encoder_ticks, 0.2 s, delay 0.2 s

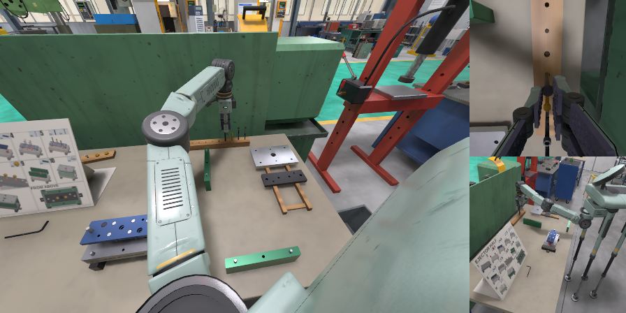R joints 10 107 94 48 74 98 -120, 774 -379 106, 0 0 -100, 88 -47 0, 11. Torso joints 618. Base. Camera 224 -48 504, 61 -42 -67, -57 -82 0
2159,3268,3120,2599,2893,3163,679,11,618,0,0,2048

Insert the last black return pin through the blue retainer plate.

2034,3319,3077,2781,2849,3171,579,7,618,0,0,2048
